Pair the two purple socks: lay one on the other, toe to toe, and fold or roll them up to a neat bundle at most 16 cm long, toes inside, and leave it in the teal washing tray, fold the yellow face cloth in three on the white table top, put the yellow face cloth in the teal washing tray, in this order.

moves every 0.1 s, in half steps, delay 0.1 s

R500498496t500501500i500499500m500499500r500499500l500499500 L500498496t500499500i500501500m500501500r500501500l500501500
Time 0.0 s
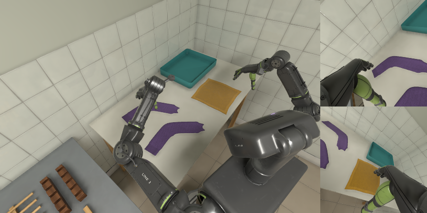C549 R610667432500600500439500579096t515488623i521606624m504606625r487607622l472604602e666669376 L476669406500600500561500421096t515512623i521394624m504394625r487393622l472396602e462649321

Rt500512501i500488501m500488500r500488500l500491505 L490502485500502500500t500489501i500512501m500512500r500512500l500509505
Rt500511501i500486501l500492504 L476508469500508500500t500488501i500514501r500512500l500508504
Rt500514501i500487501m500488500r500489500 L455514445502514500500t500486501i500513500m500512500r500512500
Rt500513500i500488500m500488500r500488500l501489503 L439522425502518500500t500487500i500512500m500512500r500512500l501511503
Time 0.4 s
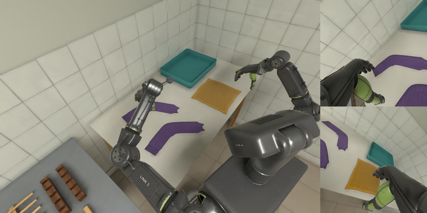C549 R610667432500600500439500579078t515500624i521591626m504594625r488595622l472594607e666669376 L472671400499600500557501418077t515500624i521409625m504406625r488406622l472406607e456652314

Rt500512500i500489500m500488500r500488500l500487502 L429526414500522500500t500488500i500512500m500512500r500512500l500513502
R500496498t500512500i500490500m500488500r500488500l500488501 L429526414500522500500t500488500i500512500m500512500r500512500l500512501
Rt500501500i500501500m500496500r500494500l500496499 L432524415500522500500t500490500i500505500m500510500r500510500l500508499e454526399
Rt500510499i500495499m500498499r500494500l500498499 L431526414500522498500t500497500i500504500m500505500r500505500l500501499e461520396
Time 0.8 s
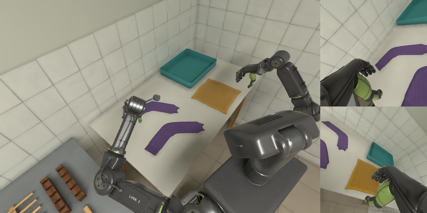C549 R609667432500600500439500579052t515513625i521580626m504581625r488581622l473580610e666669376 L456677382499600501543501410048t515485625i521422625m504421625r488421622l473421610e444659293

Rt500503500i500495500m500495500r500495500l500498500 L431526414500522498500t500498500m500504500r500504500l500501500e469516393
Rt500504500i500495500m500495500 L429528414500522500500t500498500i500502500m500501500
Rt500501500i500498500m500496500 L429526414500522500500t501488498i500507499m500504499
Rt501513498i500493499m500498499 L429526414500522500500t500495500i500503500m500502500
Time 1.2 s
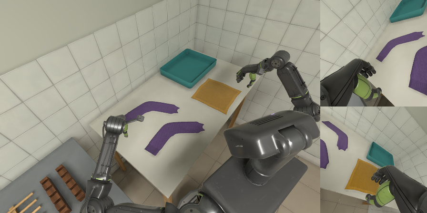C549 R610667432500600500439500579044t515517624i521576626m504577625r488576622l473578609e666669375 L443682366499600501529501404043t515482624i521424625m504424625r488424622l473422609e439662275

Rt500501500i500499500m500499500 L429526414500522500500t500502500i500499500m499500500
Ri500501500 L429526414500522500500m500499501
L429526414500522500500m500499500
L429526414500522500500
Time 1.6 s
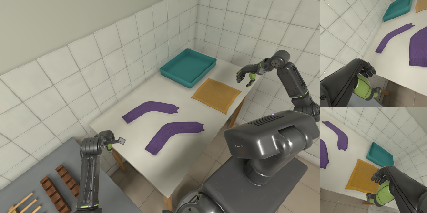C549 R610667432500600500439500579040t515520624i521574625m504575625r488576622l473578609e666669376 L428688348500600501513501401041t515481624i521425625m504425626r488424622l473422609e439664255

L429526414500522500500
L430526416500522500500
L430528416500522500500
L432528415500522500500
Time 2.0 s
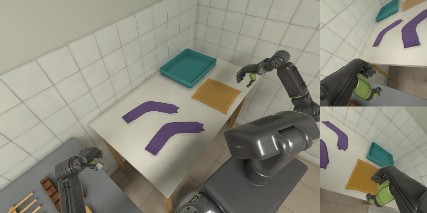C549 R609667432500600500439500579041t515519624i521575625m504575625r488576622l473578609e666669376 L413694330500600502497502400042t515482624i521425625m504425625r488424622l473422609e441663241

L432526415500524500500
L432526415500524500500e501494494
L441524428500520500500
L455516445500514502500
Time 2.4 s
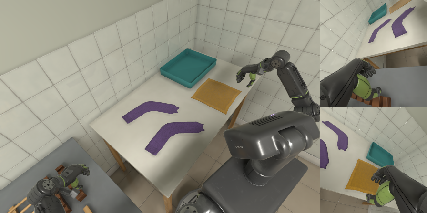C549 R609667432500600500439500579041t515519624i521575625m504575625r488576622l473578609e666669376 L397701311501600502479502402042t515482624i521425625m504425625r488424622l473422609e442662237

L474510469500508502500
L490504487
L500500498498502500500
hold
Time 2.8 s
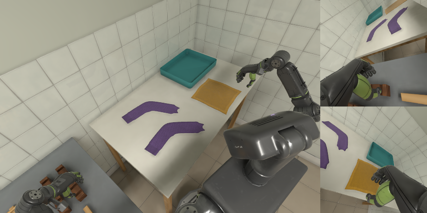C549 R609667432500600500439500579041t515519624i521575625m504575625r488576622l473578609e666669376 L393702306501600503476503403042t515482624i521425625m504425625r488424622l473422609e442662238

hold
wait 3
R502498498 L500496500
hold
hold
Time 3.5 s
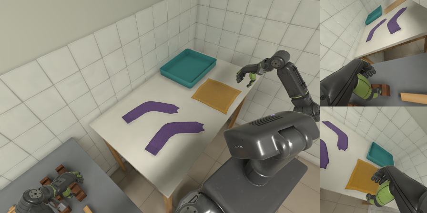C549 R609667432500600500439500579041t515519624i521575625m504575625r488576622l473578609e666669376 L393702307501600502475502403042t515482624i521425625m504425625r488424622l473422609e442662238

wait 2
R500502500
R498510502498502502500
R497518504495502505500e494516501
R493526505493502507500e492524501
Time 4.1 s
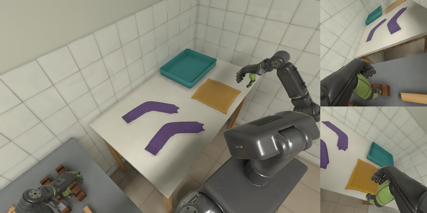C549 R609668432500600500439500579041t515519624i521575625m504575625r488576622l473578610e666669375 L393702307501600502475502403042t515482624i521425625m504425625r488424622l473422609e442662238

R489534505491504509500e488530501
R483542506489504509500e488534499
R475548507489502511500e482538502
R466554506487502512500e478544503
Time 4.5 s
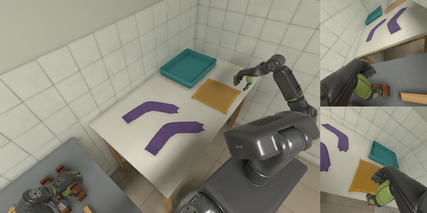C549 R606675433493600493441502581041t515519624i521575625m504575625r488576622l473578610e663675376 L393702307501600502475502403042t515482624i521425625m504425625r488424622l473422609e442662238

R456560503486502514500e468548506
R444562501486500514500e464550506
R429564498484498514500e457552509
R415562494484494514500e449550514
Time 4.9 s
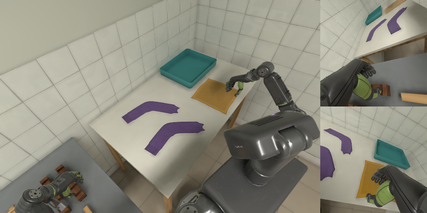C549 R595689434483597482441505581041t515519624i521575625m504575625r488576622l473578610e655688377 L393702307501600502475502403042t515482624i521425625m504425625r488424622l473422609e442662238

R400560490484492514500e442550517
R385556481486490514500e432550518
R372546473488486514500e424546519
R361536464490484513500 L502496498
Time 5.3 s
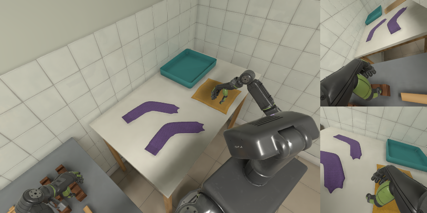C549 R571702431476592468435509575041t515519624i521575625m504575625r488576622l473578610e641698382 L393702307501600502475502403042t515482624i521425625m504425625r488424622l473422609e442662238

R349528453489480511500
R346518442493478509500
R345506432497476508500e404512525
R345496420501472508500e404502525
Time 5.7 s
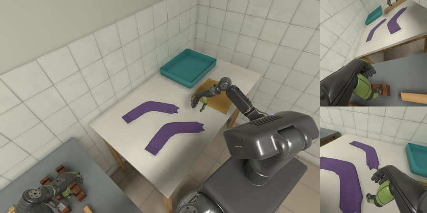C549 R543707422475588459425509565041t515519624i521575625m504575625r488576622l473578610e625702386 L393702306501600502475502403042t515482624i521425625m504425625r488424622l473422609e442662238

R350488411505472505500e398494524
R357482402508472503500e396486520
R369478395512470503500e399476516
R385478393514470502500e405470513
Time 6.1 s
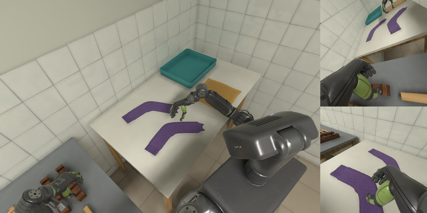C549 R510705403481588457413505548041t515519624i521575625m504575625r488576622l473578610e603701391 L393702306501600502475502403042t515482624i521425625m504425625r488424622l473422609e442662238

R399480393516472500500e408466509
R411482394520474500500e412462506
R425484398522474499500e420458502
R438488403522476499500e425456499
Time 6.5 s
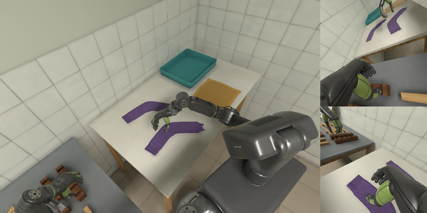C549 R487702381490593465404501529041t515519624i521575625m504575625r488576622l473578610e583693394 L393702306501600502475502403042t515482624i521425625m504425625r488424622l473422609e442662238

R449490413522478501500e433454496
R459496422524480501500e439456493
R468498433522482499500e447458492
R477502444520486500500e455462491
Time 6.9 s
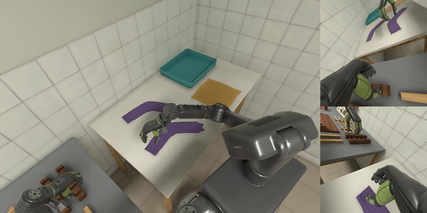C549 R475701362496598481401498512041t515519624i521575625m504575625r488576622l473578610e568683393 L393702306501600502475502403042t515482624i521425625m504425625r488424622l473422609e442662238

R482502454518488500500e461466491
R487502461516488500500e467470490
R490502471514490500500e473476491
R494502481510494501500e481480494
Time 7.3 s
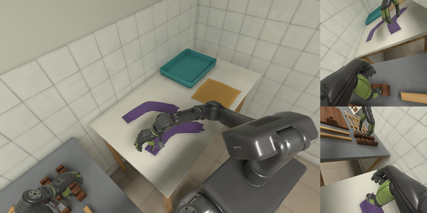C549 R470702351498600496400498500041t515519624i521575625m504575625r488576622l473578610e559675391 L393702306501600502475502403042t515482624i521425625m504425625r488424622l473422609e442662238

R498502486506496501500
hold
R502498498
hold
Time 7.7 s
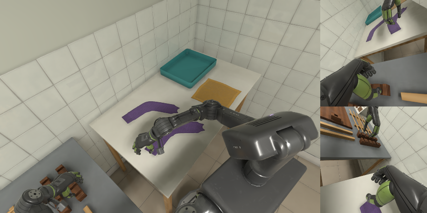C549 R469702349498600500400498498041t515519624i521575625m504575625r488576622l473578610e558673390 L393702306501600502475502403042t515482624i521425625m504425625r488424622l473422609e442662238

L502498500
hold
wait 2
R506498499
hold
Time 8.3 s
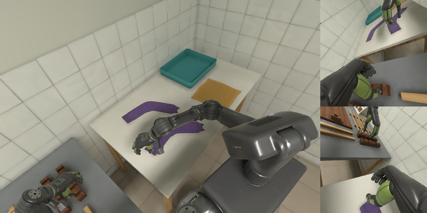C549 R469702349498600500400498498041t515519624i521575625m504575625r488576622l473578610e558673390 L393702306501600502475502403042t515482624i521425625m504425625r488424622l473422609e442662238

hold
hold
B502498498
B507493493
B515484486
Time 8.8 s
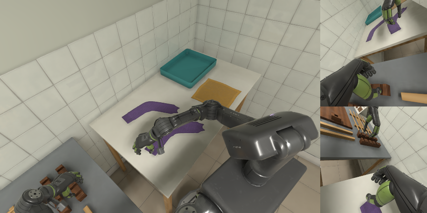C549 R470702350498600500400498498041t515519624i521575625m504575625r488576622l473578610e559674392 L393702307501600502475502403042t515482624i521425625m504425625r488424622l473422609e442662241

B524475478
B531466470
B537460464
R502498504 B541455461
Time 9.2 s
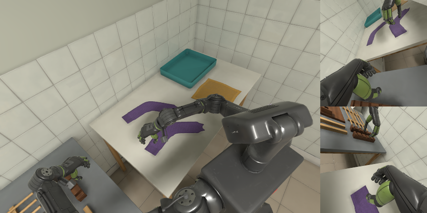C549 R476702368498600500400498504041t515519624i521575625m504575625r488576622l473578610e567674405 L397702330501600502469502405042t515482624i521425625m504425625r488424622l473422609e442662259

B544452459
B544451457
B542453458
B540456461
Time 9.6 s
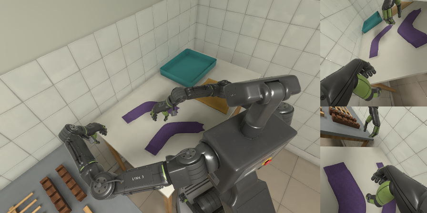C549 R494703411498600500402498518041t515519624i521575625m504575625r488576622l473578610e592673436 L411702384501600501456502410042t515482624i521425625m504425625r488424622l473422609e446662312

B537460465
B531467470
B523475477
B516483485
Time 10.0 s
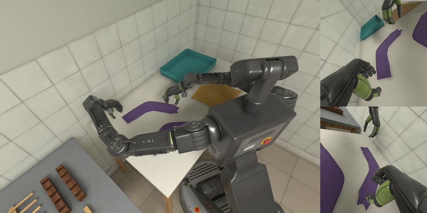C549 R511702439498600500404498528041t515519624i521575625m504575625r488576622l473578610e608673453 L425702421501600501448501415042t515482624i521425625m504425625r488424622l473422609e452662342

B508492493
hold
hold
hold
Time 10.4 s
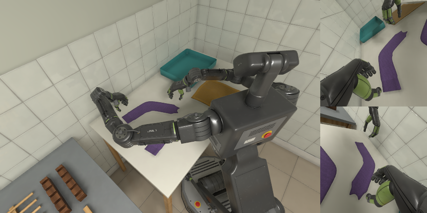C549 R515702444498600500404498529041t515519624i521575625m504575625r488576622l473578610e611673455 L428702427501600501446502416042t515482624i521425625m504425625r488424622l473422609e453662346

hold
hold
hold
hold
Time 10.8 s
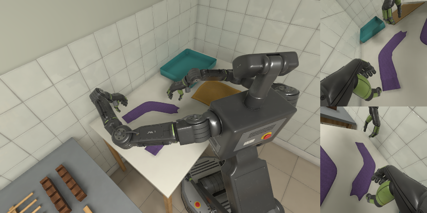C549 R514702443498600501404498529041t515519624i521575625m504575625r488576622l473578610e611673455 L428702427501600501446502416042t515482624i521425625m504425625r488424622l473422609e453662347

hold
hold
R503516496 L504516498
R503536494 L503536496
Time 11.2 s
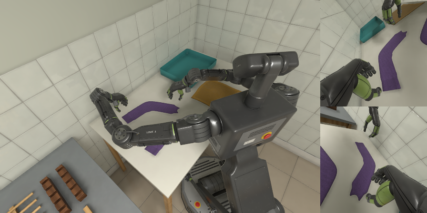C549 R514702443498600501404498529041t515519624i521575625m504575625r488576622l473578610e611674455 L428702427501600502446502416042t515482624i521425625m504425625r488424622l473422609e453662346

R503558492 L503556494
R503568490 L503566492
R503566488 L503566494
R501554492 L503556494
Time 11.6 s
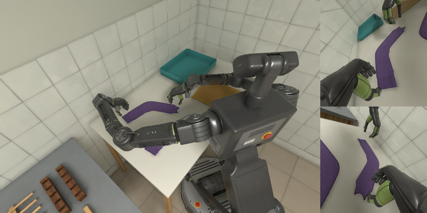C549 R514714442498600500404498529041t515519624i521575625m504575625r488576622l473578610e612680453 L428714426501600501446502416042t515482624i521425625m504425625r488424622l473422609e454665345

R502546496500502500500 L503544496
R502536496 L504534498
R503530496 L504528500
R504524498 L504524498
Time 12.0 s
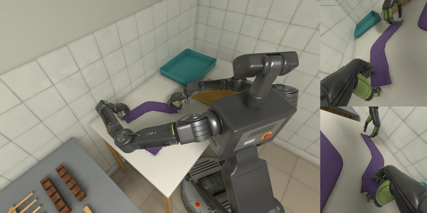C549 R514724441498600500405498530041t515519624i521575625m504575625r488576622l473578610e613686451 L428724425501600501446502416042t515482624i521425625m504425625r488424622l473422609e454669346

R504514500 L502514498
R504506500
Rt500499500
hold
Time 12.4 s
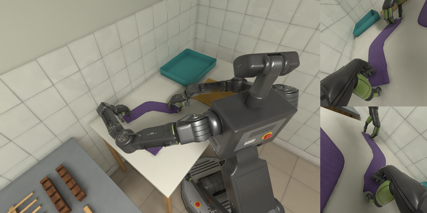C549 R514727440497600501405497530041t515519624i521575625m504575625r488576622l473578610e613687450 L428727425501600502446502416042t515482624i521425625m504425625r488424622l473422609e455670346

Rt500504500i500496500m500496500r500495500l500497500 Lt500495500i500504500m500504500r500505500l500503500
R500504500 L504502500
R498502502i500496500m500496500r500495500l500497500 L504502502i500504500m500504500r500505500l500503500
R498502502t500505500i500496500m500496500r500495500l500496500 L504502503t500496500i500504500m500504500r500505500l500504500
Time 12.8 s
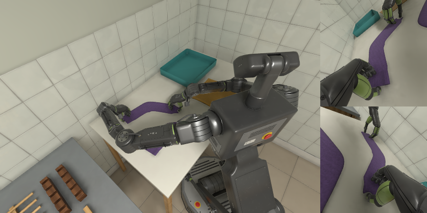C549 R513727441498600500405498530036t515521624i521571625m504572625r488571622l473575610e613687450 L429727426501600502446502416035t515479624i521428625m504428625r488429622l473425609e455670346

R498502500i500496500m500496500r500495500 L504502503t500496500i500504500m500504500r500505500
R498502500t500504500i500496500m500496500r500494500l500496500 L504502503i500504500m500504500r500505500l500504500
R498502500t500504500i500496500m500496500r500494500l500496500 L504502503t500496500i500504500m500504500r500505500l500504500
R498502500t500505500i500496500m500496500r500494500l500495500 L506502503t499496500i500504500m500504500r500505500l500505500
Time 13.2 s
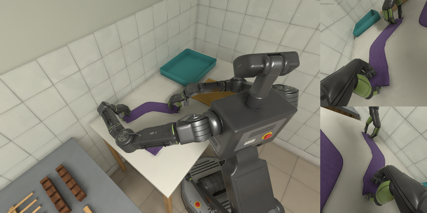C549 R513727441498600500405498530028t515524624i521567625m504567625r488564622l473570610e612687450 L429727427501600502446502416028t516476624i521433625m504433625r488435622l473430610e455670347

R498502500t500505500i500496501m500496501r500494500l500495500 L506502503t499495500i500504500m500504500r500505500l500505500
R498502500t500505500i500496501m500496501r500494500l500495500 L504502503t500495500i500504500m500504500r500505500l500505500
R498502500t500505500i500495500m500496500r500494500l500494500 L504502503t500495500i500504501m500504501r500505500l500506500
R498504500t500505500i500494500m500495500r500494500l500494500 L504502503t500494500i500504501m500504501r500505500l500506500
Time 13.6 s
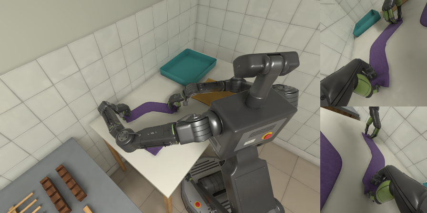C549 R511727441497600500405497530017t515530625i521562626m504562625r488556622l472564610e611687449 L430727428501600502446502416018t515471625i521438625m504438625r488442622l472436610e455670348

R498504500t500505500i500493500m500495500r500494500l500494500 L506502503t500494500i500505500m500505500r500506500l500506500
R498504500t500505500i500494500m500495500r500494500l500494500 L504502502t500495500i500506500m500505500r500506500l500506500
R498504500t500505500i500493500m500495500r500494499l500494500 L504502502t500494500i500506500m500505500r500506500l500506500
R500504500t500505500i500493499m500495500l500494500 L504502502t500494500i500506500m500505500r500506500l500506500
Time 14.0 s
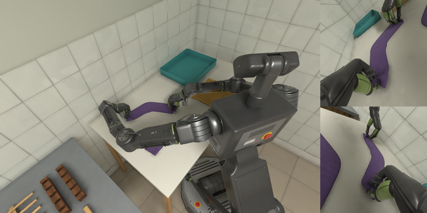C549 R510727442497600500405497530006t515535625i521555626m504557625r487550622l472557610e610687449 L430727429501600502446502416007t515466625i521443626m504444625r488448622l472443610e455671348

R500504500t500506500i500493499m500495500l500494500 L504502502t500494500i500507499m500505500l500506500
Rt500506500i500494498m500495500l500495499 Lt500493500i500507499m500505500l500505499
Rt500508499m500495500 Lt500492499i500506498m500505500
Rt500504499i500498499m500495500 Lt500495499i500504499
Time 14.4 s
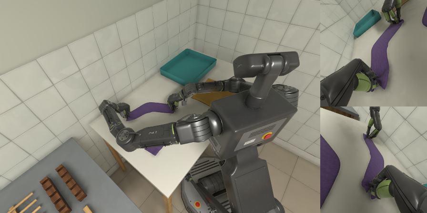C549 R510727442497600500405497530000t515537626i521550626m504552626r487547621l472550609e609686449 L431727429501600502446502416000t515463626i521448626m504448626r487453622l472450609e455671349

Rt501511497i499495498m500498499 L502504498t501486495i499507497m500504498
Rt501520494i499491497m500497498 Lt502477492i498511496m501506497
Rt503528490i498487495m500495497 Lt502472489i498515494m501507496
R502494500t503529488i498486494e497490504 L502492498
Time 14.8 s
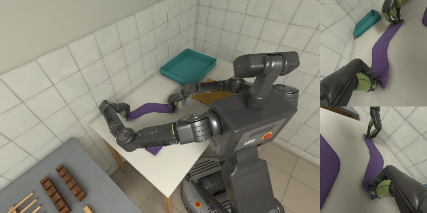C549 R510727442498600500405498530000t514538626i521550625m504549625r487547621l472549609e609686449 L431727429501600502446502416000t515462626i521448626m504450626r488453622l472451609e455671349

R502474502m501495497 L502474498
R502450502t504527489 L502452500
R504436498m501494497 L504434498
R504430498 L504428498e495472495
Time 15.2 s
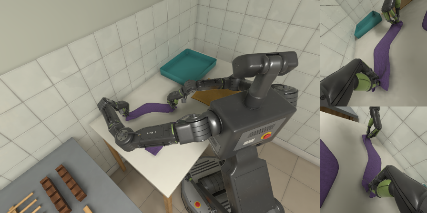C549 R510719442498600500405498530000t514543624i522547624m504551626r487547621l472549609e609682451 L431719429501600501446502416000t516461626i523448626m505451625r488453622l472451609e454668347

R502430498 L504428498
R502430498 L502430500
R502432498 L502434500
R502436500 L502436500
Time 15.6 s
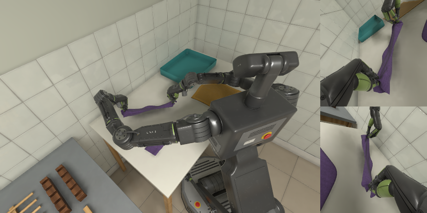C549 R510706442498600500405498530000t513543624i522546624m504551626r487547621l472549609e607676453 L431706429501600501446502416000t516461626i523448626m505451625r488453622l472451609e453664347

R502446500 L504444498
R502460500 L502460498
L502480500
L504494500
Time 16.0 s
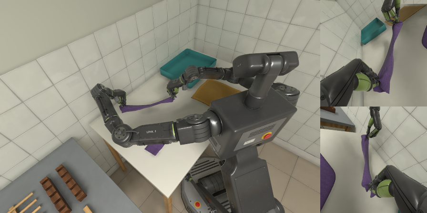C549 R510696442498600500405498530000t513543624i522546624m504551626r487547621l472549609e605671454 L431696429501600502446502416000t516461626i523448626m505451625r488453622l472451609e453661348

hold
R504498498
hold
hold
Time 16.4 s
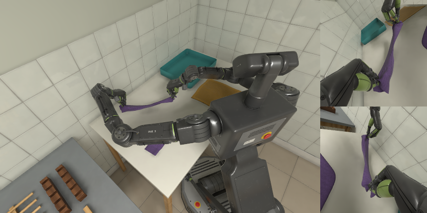C549 R510696442498600500405498530000t513543624i522546624m504551626r487547621l472549609e605670454 L431696429501600501446502416000t516461626i523448626m505451625r488453622l472451609e453661348

L506496497
hold
hold
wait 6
B497499504
